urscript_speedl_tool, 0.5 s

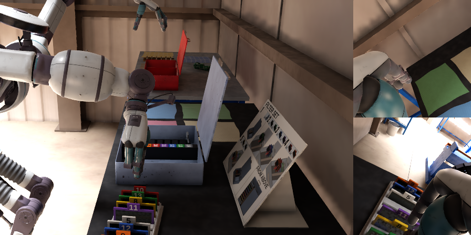R -96 531 1026, 0 100 -4, -14 -4 -99, 3, tips 22 41 153, 24 74 155, 9 54 93. L -129 254 2050, 0 100 0, -100 0 -3, 119, tips 21 13 152, 30 -130 154, 6 -130 154. Base. Camera 1535, 1 34 94, 100 -3 0

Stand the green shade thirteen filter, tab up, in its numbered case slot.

speedl(in_tool([-0.003, 0.006, 0.066, 0.01, 0.00, 0.13]), a=5) # right
rq_move(251) # right
set_thumb([0.000, 0.000, 0.000]) # right
set_index([0.000, 0.000, 0.000]) # right
set_middle([0.000, 0.000, 0.000]) # right
speedl(in_tool([0.000, 0.000, 0.000, 0.00, 0.00, 0.00]), a=5) # left
rq_move(0) # left
set_thumb([0.000, 0.000, 0.000]) # left
set_index([0.000, 0.000, 0.000]) # left
set_middle([0.000, 0.000, 0.000]) # left
set_base([0.000, 0.000, 0.000])
